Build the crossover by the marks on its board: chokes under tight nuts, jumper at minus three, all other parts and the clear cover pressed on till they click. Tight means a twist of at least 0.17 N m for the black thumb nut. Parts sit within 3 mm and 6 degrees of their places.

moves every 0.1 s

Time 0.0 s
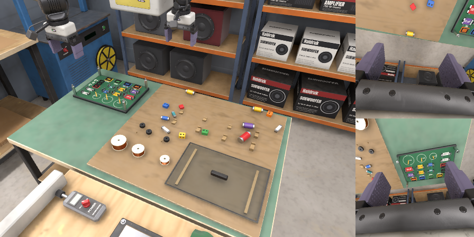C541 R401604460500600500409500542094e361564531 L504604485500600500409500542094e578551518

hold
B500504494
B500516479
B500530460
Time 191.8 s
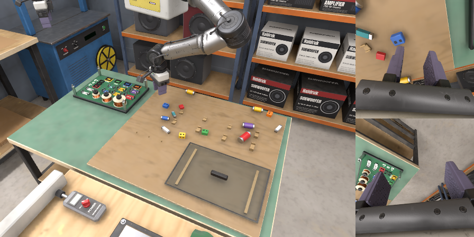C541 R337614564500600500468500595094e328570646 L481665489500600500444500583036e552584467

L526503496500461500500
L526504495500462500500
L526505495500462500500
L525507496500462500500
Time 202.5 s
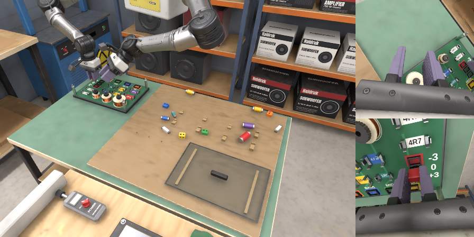C541 R393669524500600500409500542019e340598581 L422638475427561469461500592032e526581459

R500504499
R500507499
R500511500
R500513500500500501500
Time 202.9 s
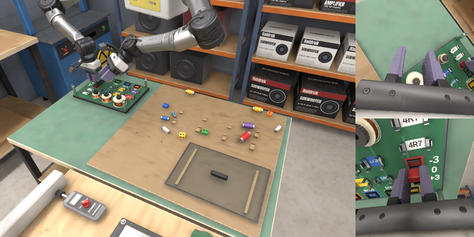C541 R393671524500600500409500542019e340600581 L422638475427561469461500592032e526581459

R500512500
R500510500
R500508500
R500507500
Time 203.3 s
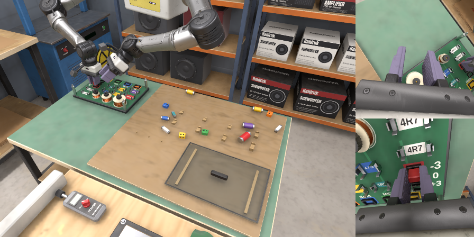C541 R393676524499600500409499542019e341602581 L422638475427561469461500592032e526581459

hold
R500505500
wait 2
R500503500
R500502500
R500502499
R500502498
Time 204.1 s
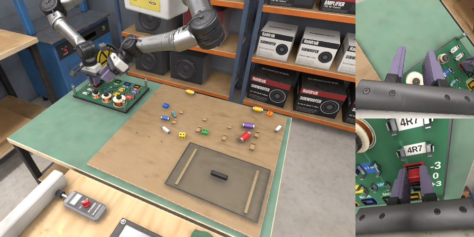C541 R393676524499600500409499542019e341602581 L422638475427561469461500592032e526581459

hold
R501502499
R502502500
R502502501
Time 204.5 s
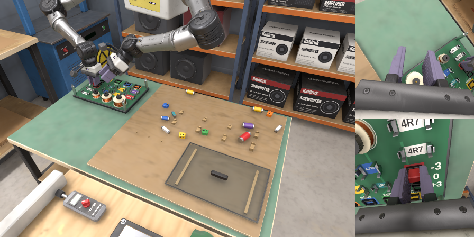C541 R393676523499600500409499542019e342602580 L422638475427561469461500592032e526581459

R502502502
R501502503
hold
R500502503
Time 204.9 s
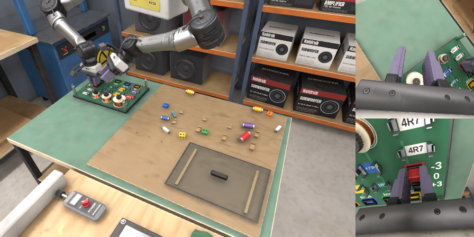C541 R393676524499600499409500542019e341602581 L422638475427561469461500592032e526581459

R499502502
R498502502
R498502501
R498502500
R499502499
R499502498
